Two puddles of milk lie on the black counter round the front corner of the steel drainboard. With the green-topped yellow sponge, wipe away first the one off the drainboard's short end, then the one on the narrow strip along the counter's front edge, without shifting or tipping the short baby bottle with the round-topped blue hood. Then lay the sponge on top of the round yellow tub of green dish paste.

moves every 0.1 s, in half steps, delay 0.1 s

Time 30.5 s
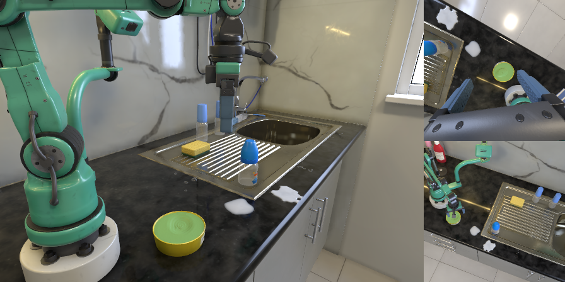C519 R505526361500600500498500400076

hold
R499504509502498499500
R496508521503494497500
R492516542506488493500
R490524565510482492500
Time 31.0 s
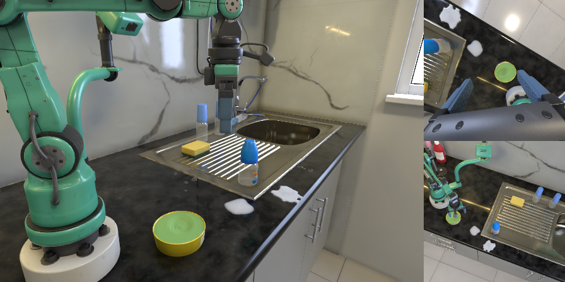C519 R504529367504600503504503400076

R488532585511478489500
R484536596512476486500
R483536600514474486500
R482538603515472485500
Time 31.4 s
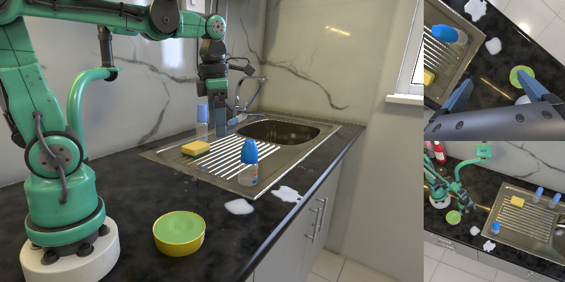C519 R501535384510599511520509402076

R484538602515474483500
R483538605512474482500
R484536602512474482500
R482538603512472482500
